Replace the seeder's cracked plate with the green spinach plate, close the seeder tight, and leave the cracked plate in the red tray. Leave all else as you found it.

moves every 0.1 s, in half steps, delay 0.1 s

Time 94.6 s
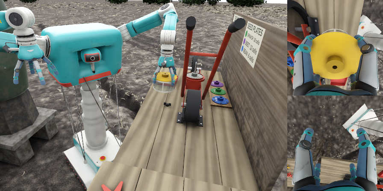C528 R394571418500600500575500566126t500427623i572500623m500572623r428500623e323530417 L525601473500600500415500448115t500566624i566500624m500438624r438500624e533525539

L447578447t499485502i482503503m497522502r522503501
L452580449t499485502i482503503m497522502r521503501
L462576458t499485503i482503504m496522502r521503502
L473570471t499485503i482503503m496522502r521503502e477540453
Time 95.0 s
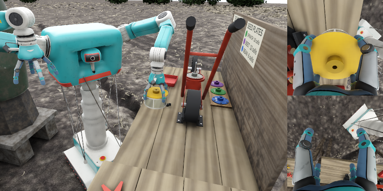C528 R394571418500600500575500566126t500427623i572500623m500572623r428500623e323530417 L514619462500600500415500448114t500565623i566500624m500438624r439500623e528536524

L486554486t499485503i482503503m496522502r521503502e486530473
L495540498t499485503i482503503m496522502r521503502
L499532503t499485503i482503503m496522502r522503502
L501524502t499485503i482503503m496522502r522503502
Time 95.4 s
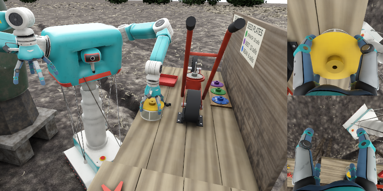C528 R395571418500600500575500566126t500427623i572500623m500572623r428500623e323530417 L511631459500600500414500448115t500566624i566500624m500438624r439500624e526542520

L500514500t499485503i483503503m496522502r522503502
Lt499485503i483503503m496522502r522503502
Lt499485503i483504504m496522503r522504502
Lt499485503i483504504m496521503r522504502
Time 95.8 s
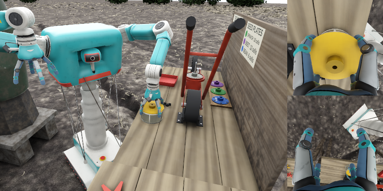C528 R394571418500600500575500566126t500427623i572500623m500572623r428500623e323530417 L511633458500600500415499448115t500566624i567500624m500437624r439500624e526543520

Lt499489502i487503503m497516502r517503502
Lt500496501i495501501m499506501r506501501
L499498503t500501500i501500500m500499500r499500500
L499496503t500502500i502500500m500498500r498500500
Lt500503501i503500501m500498501r497500501
L499494503t500503501i502500501m500497501r496500501
L499490503t500504500i501500500m500493500r492500500
L499472503i501500500m500493499r492500499
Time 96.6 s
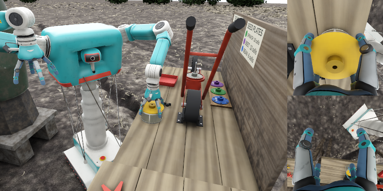C528 R394571418500600500575500566126t500427623i572500623m500572623r428500623e323530417 L511633459500600500414500448126t500572624i573500623m500432623r433500624e526542520

L501452502m500496500r495500500
L501438504i501500500m500499500r499500500
L503432509t500499500m500501500
L516424526
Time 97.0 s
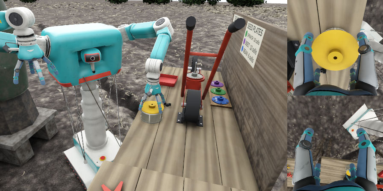C528 R394571418500600500575500566126t500427623i572500623m500572623r428500623e323530417 L511623459500600499414500448126t500574623i573500623m500426623r426500623e527536523

L529418547
L543418561
L551422565e523452577
L556426567
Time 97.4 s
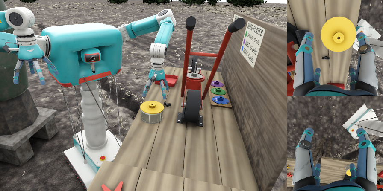C528 R394571418500600500575500566126t500427623i572500623m500572623r428500623e323530417 L519606469500600499415500448126t500573623i573500623m500427623r427500623e532525538

L560430568
L565434568
L567436568
L568440567
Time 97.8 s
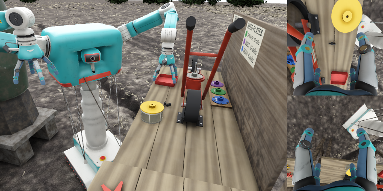C528 R395571418500600500575500566126t500427623i572500623m500572623r428500623e323530417 L533592484500600499415500448126t500573623i573500623m500427623r427500623e536520557

L573444567e505488568
L579450565e501490563
L580452565
L584460563
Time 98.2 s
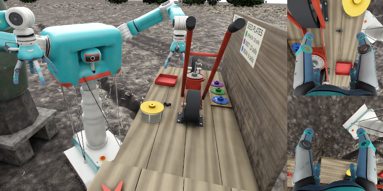C528 R394571418500600500575500566126t500427623i572500623m500572623r428500623e323530417 L549581498500600500415500448126t500573623i573500623m500427623r427500623e537518571

L589466559
L592478556
L589490553
L571508538
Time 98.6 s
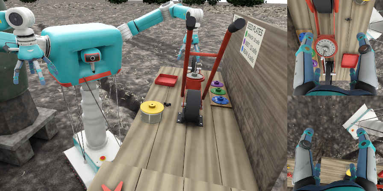C528 R394571418500600500575500566126t500427623i572500623m500572623r428500623e323530417 L568575510500600500415500448126t500573623i573500623m500427623r427500623e538521577

L547524524e504510499
L523532511
L508530504
L500518500
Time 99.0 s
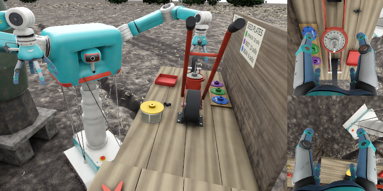C528 R394571418500600500575500566126t500427623i572500623m500572623r428500623e323530417 L577580515500600500415500448126t500573623i573500623m500427623r427500623e539524577

L500504500
L498498501
hold
hold
L498512501t500496500i495500500m500505500r504500500
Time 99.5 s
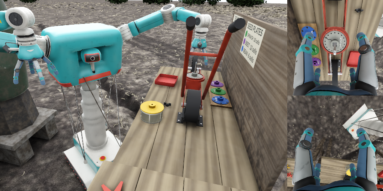C528 R394571418500600500575500566126t500427623i572500623m500572623r428500623e323530417 L577582515500600500415500448126t500573623i573500623m500427623r427500623e539524577

L498528501t500488500i488500500m500513500r512500500
L500536500t500488500m500513500
L500534500t500490500i490500499m500512500r510500499
L498534501t500494500i490500499m500512500r510500499
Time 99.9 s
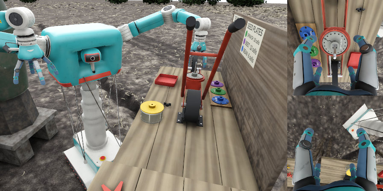C528 R395571418500600500575500566126t500427623i572500623m500572623r428500623e323530417 L577589515500600500415500448108t500561623i562500624m500440623r438500624e540526576

L498534501t500495500i489500500m500512500r511500500
L499536503t500495500i488500500m500512500r512500500
L500534500t500494500i488500500m500512500r512500500
L500528500t500493500i488500500m500512500r512500500
